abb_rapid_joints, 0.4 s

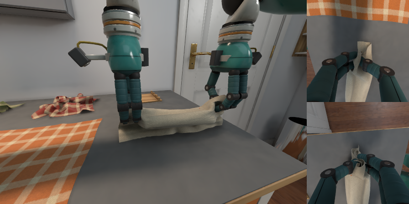R joints 78 78 -48 125 88 -93 -118, 419 -247 244, 1 -1 -100, -100 -5 -1, 0, tips 0 -5 142, 12 7 144, -12 9 145. L joints 109 38 -76 108 -91 88 98, 408 -14 244, 1 0 -100, 100 6 1, 0, tips 0 6 143, 12 -7 145, -12 -7 145. Torso joints 406. Base. Head -12 20. Camera 190 -19 352, 92 -20 -34, -21 -98 0
T_ROB_R: MoveAbsJ [77.5,77.7,-48.3,124.8,87.9,-93.5,-118.0], vmax, fine, tool0;
T_ROB_R: g_MoveTo 0.0;
T_ROB_R: Set_thumb [0.0,-5.4,141.6];
T_ROB_R: Set_index [11.5,6.7,143.8];
T_ROB_R: Set_middle [-11.5,9.0,145.0];
T_ROB_L: MoveAbsJ [109.3,37.7,-75.6,108.5,-90.7,87.7,97.7], vmax, fine, tool0;
T_ROB_L: g_MoveTo 0.0;
T_ROB_L: Set_thumb [0.0,5.7,142.7];
T_ROB_L: Set_index [11.5,-7.2,145.3];
T_ROB_L: Set_middle [-11.5,-7.4,145.3];
Set_torso [405.6];
Set_base [0.0,0.0,0.0];
Set_head [-12.1,20.1];

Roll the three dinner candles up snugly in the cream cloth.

T_ROB_R: MoveAbsJ [77.0,76.2,-49.0,122.0,86.4,-92.6,-119.9], vmax, fine, tool0;
T_ROB_R: Set_thumb [0.0,10.5,132.5];
T_ROB_R: Set_index [11.5,-5.8,137.8];
T_ROB_R: Set_middle [-11.5,-6.6,137.9];
T_ROB_L: MoveAbsJ [108.4,37.4,-76.3,105.8,-91.8,87.0,95.1], vmax, fine, tool0;
T_ROB_L: Set_thumb [0.0,-12.3,132.5];
T_ROB_L: Set_index [11.5,9.5,137.2];
T_ROB_L: Set_middle [-11.5,8.4,137.3];
Set_head [-12.0,20.1];
